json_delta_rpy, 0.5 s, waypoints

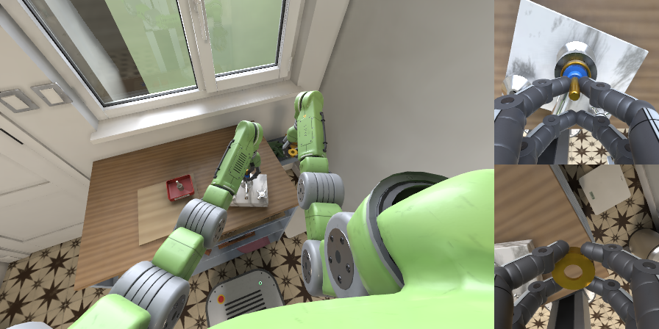R 530 -390 189, 0 0 -100, -43 -90 0, 9, tips 21 -14 143, 18 12 144, -18 14 145, -18 -20 145. L 510 -171 139, 0 0 -100, 0 -100 0, 3, tips 18 7 147, 18 -12 147, -18 -5 145, -18 6 145. Base. Camera 104 -27 807, 56 -19 -81, -32 -95 0

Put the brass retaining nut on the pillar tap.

{"right": {"position": {"x": 0.3, "y": 0.0, "z": 0.0}, "grip": 0.00, "thumb": {"thumb_x": -2.1, "thumb_y": 16.7, "thumb_z": -8.4}, "index": {"index_x": 0.0, "index_y": -29.2, "index_z": -17.2}, "middle": {"middle_x": 0.0, "middle_y": -31.2, "middle_z": -18.1}, "ring": {"ring_x": 0.0, "ring_y": 34.4, "ring_z": -18.1}}, "left": {"position": {"x": 0.6, "y": 0.1, "z": 0.1}, "rotation": {"roll": 0.1, "pitch": 0.1, "yaw": 0.1}, "grip": 0.13, "thumb": {"thumb_x": 0.0, "thumb_y": 9.3, "thumb_z": 0.4}, "index": {"index_x": 0.0, "index_y": -8.0, "index_z": 0.5}, "middle": {"middle_x": 0.0, "middle_y": -8.0, "middle_z": 0.5}, "ring": {"ring_x": 0.0, "ring_y": 8.0, "ring_z": 0.5}}, "base": {"forward": 0.1, "left": -0.1, "turn_left": 0.0}}
